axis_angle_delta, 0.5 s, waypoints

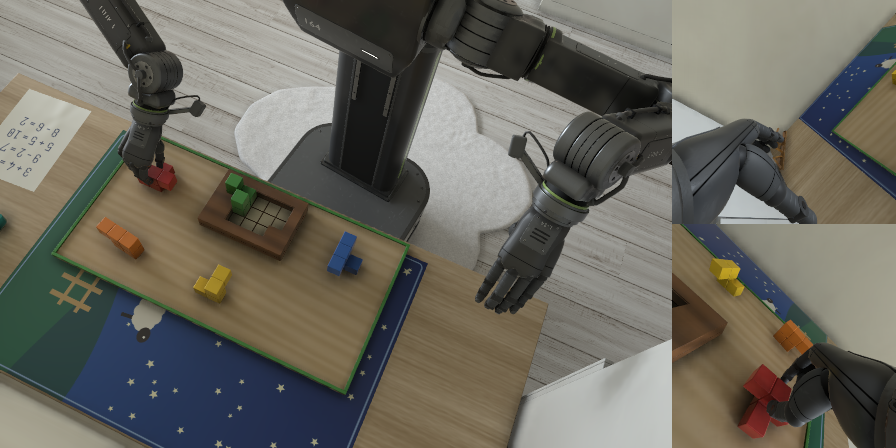R 454 -206 58, 0 0 -100, 99 14 0, 11, tips 13 22 104, 13 55 105, 5 36 59, -9 34 53, -17 33 47. L 405 405 311, 0 0 -100, -100 0 0, 81, tips 13 10 103, 18 -89 104, 3 -90 105, -11 -90 102, -24 -88 86. Base. Camera 787 324 1006, -41 -18 -90, -52 85 7

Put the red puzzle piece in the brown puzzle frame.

right position: -0.2 0.5 4.6; rotation: 0.00 0.01 1.00 3.6; gripper: 0.0; thumb: 0.1 1.1 -0.2; index: 0.2 -0.9 -0.3; middle: 0.0 0.0 -0.4; ring: 0.0 0.0 -0.3; little: 0.0 0.1 -0.3
left position: 0.0 0.0 0.0; rotation: 0.90 -0.44 0.07 0.1
base: 0.0 0.0 0.0
